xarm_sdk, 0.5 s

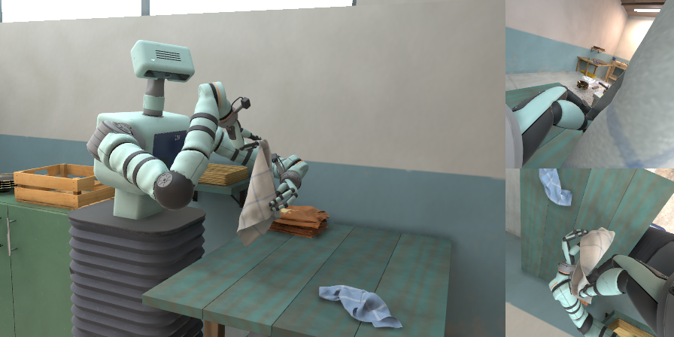R 407 -10 1180, 41 90 -15, -9 -13 -99, 0, tips 11 33 106, 18 41 105, 3 43 107. L 470 -41 1009, -45 -75 -48, -86 52 0, 0, tips 13 -32 106, 19 -42 106, 2 -42 106. Base. Camera 926 -1256 1324, -39 91 -16, 92 40 3
right.set_servo_cartesian([407.3, -10.4, 1180.3, -98.9, 1.7, -24.5])
right.set_gripper_position(0)
right.move_thumb(10.7, 33.1, 106.0)
right.move_index(18.4, 41.4, 105.3)
right.move_middle(3.3, 42.6, 106.7)
left.set_servo_cartesian([470.4, -41.3, 1009.3, 179.9, -61.2, -121.0])
left.set_gripper_position(0)
left.move_thumb(12.7, -32.0, 106.2)
left.move_index(18.8, -42.2, 105.6)
left.move_middle(2.3, -42.1, 106.4)
base.move(0.0, 0.0, 0.0)

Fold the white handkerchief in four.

right.set_servo_cartesian([394.3, 3.7, 1173.2, -100.0, 1.0, -22.2])
right.move_thumb(13.4, 48.3, 102.0)
right.move_index(16.8, 32.5, 101.3)
right.move_middle(3.8, 37.1, 104.1)
left.set_servo_cartesian([480.6, -35.4, 1017.8, 182.2, -54.5, -127.8])
left.move_thumb(13.7, -47.9, 101.3)
left.move_index(17.2, -34.1, 102.6)
left.move_middle(3.2, -36.8, 103.9)
